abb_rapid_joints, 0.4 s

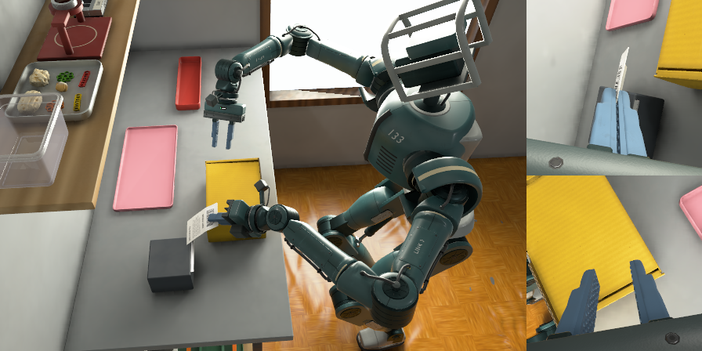R joints 98 40 -89 85 -69 68 -30, 557 -110 178, 17 51 -84, 95 -30 1, 31. L joints 95 56 -100 112 -137 34 -20, 585 149 164, 78 -42 -46, -51 0 -86, 0. Torso joints 307. Base. Camera 530 865 1117, -6 -67 -74, -100 9 0
T_ROB_R: MoveAbsJ [98.3,39.9,-89.4,84.7,-69.1,67.6,-29.6], vmax, fine, tool0;
T_ROB_R: g_MoveTo 30.7;
T_ROB_L: MoveAbsJ [94.9,55.6,-99.9,112.0,-137.4,33.6,-19.7], vmax, fine, tool0;
T_ROB_L: g_MoveTo 0.3;
Set_torso [306.7];
Set_base [0.0,0.0,0.0];

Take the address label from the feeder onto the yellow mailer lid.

T_ROB_R: MoveAbsJ [98.5,39.9,-89.4,84.6,-69.0,67.8,-29.5], vmax, fine, tool0;
T_ROB_L: MoveAbsJ [98.5,44.7,-96.7,118.9,-136.5,49.4,-8.4], vmax, fine, tool0;
T_ROB_L: g_MoveTo 0.1;
Set_torso [305.0];
Set_base [0.1,-0.2,0.0];
